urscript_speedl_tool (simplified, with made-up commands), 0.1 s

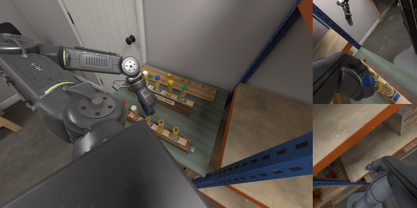R 367 490 -212, -63 48 61, 74 61 28, 81, tips 13 -10 103, 18 89 104, 3 90 105, -11 90 102, -24 88 86. L -43 445 300, 0 100 0, -69 0 72, 21, tips 13 -22 104, 20 -56 105, 6 -56 105, -8 -36 47, -18 -35 43. Base. Head 53 53. Camera 595, 0 80 61, 100 0 0

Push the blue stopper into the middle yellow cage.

right: speedl(in_tool([0.000, 0.000, 0.000, 0.00, 0.00, 0.00]), a=5)
right: rq_move(0)
right: set_thumb([0.000, 0.000, 0.000])
right: set_index([0.000, 0.000, 0.000])
right: set_middle([0.000, 0.000, 0.000])
right: set_ring([0.000, 0.000, 0.000])
right: set_little([0.000, 0.000, 0.000])
left: speedl(in_tool([0.003, -0.004, 0.035, 0.00, 0.00, 0.00]), a=5)
left: rq_move(236)
left: set_thumb([0.000, 0.000, 0.000])
left: set_index([0.000, 0.000, 0.000])
left: set_middle([0.000, 0.000, 0.000])
left: set_ring([0.000, 0.000, 0.000])
left: set_little([0.000, 0.000, 0.000])
set_base([0.000, 0.000, 0.00])
set_head([0.00, 0.00])
